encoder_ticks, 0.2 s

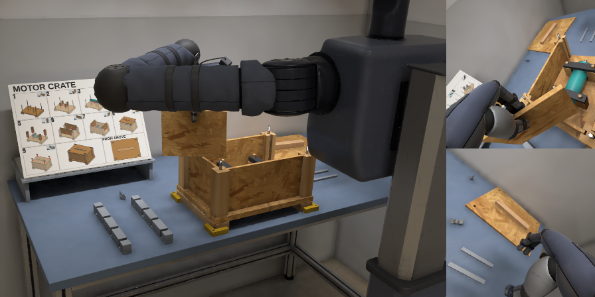R joints 36 58 -33 85 55 -59 15, 603 -439 200, 0 0 -100, 100 -1 0, 63, tips 15 8 124, 24 85 125, 6 85 125, -10 40 66, -21 39 59. L joints 82 60 -79 115 73 -60 27, 527 193 324, 0 -2 -100, -86 51 -1, 5, tips 14 -37 125, 21 -57 126, 4 -57 127, -10 -40 66, -22 -39 60. Torso joints 776. Base. Camera -695 807 737, 81 -47 -35, -49 -87 4
2459,2710,1673,3015,2673,1378,2220,63,15,8,124,24,85,125,6,85,125,-10,40,66,-21,39,59,2977,2735,1144,3356,2875,1363,2356,5,14,-37,125,21,-57,126,4,-57,127,-10,-40,66,-22,-39,60,776,0,0,2048

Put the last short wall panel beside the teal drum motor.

2459,2711,1673,3015,2673,1378,2220,63,15,8,124,24,85,126,6,85,125,-10,40,65,-21,39,59,2975,2640,1154,3319,2908,1370,2289,0,14,-47,122,21,-51,125,4,-53,125,-10,-40,66,-22,-39,60,776,0,0,2048
